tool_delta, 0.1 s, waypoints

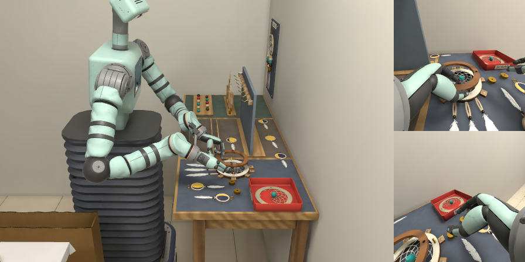R 104 708 1201, 70 57 43, 53 0 -85, 22, tips 13 15 104, 13 63 105, 6 37 62. L 87 747 1335, 14 68 -72, -98 1 -19, 5, tips 12 -27 104, 13 -51 105, 5 -38 53. Base. Camera 798, 0 42 91, 100 0 0

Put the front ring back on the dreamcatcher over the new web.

R500500500499500500501t500501500i500500500m500500500 L507498519500500500495t501487495i502514495m500500500 B500500500
